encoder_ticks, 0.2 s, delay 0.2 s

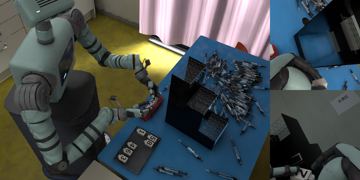R joints 16 26 -48 115 93 55 -36, 473 -51 139, 71 70 -4, 67 -65 36, 15, tips 13 20 104, 12 60 105, 6 37 53. L joints 28 13 -24 116 50 -82 149, 495 -18 149, 27 -95 -14, -62 -28 73, 9, tips 13 -28 104, 18 -49 105, 3 -49 105. Torso joints 243. Base. Camera 506 -769 1081, -9 64 -76, 99 13 -1
2228,2347,1506,3351,3110,2671,1643,15,13,20,104,12,60,105,6,37,53,2368,2195,1771,3368,2614,1113,3747,9,13,-28,104,18,-49,105,3,-49,105,243,0,0,2048

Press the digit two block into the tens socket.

2251,2536,1491,3440,3262,2552,1681,20,13,17,104,12,62,105,5,36,62,2389,2300,1785,3340,2735,1220,3516,0,15,-45,97,17,-38,101,4,-42,102,243,0,0,2048
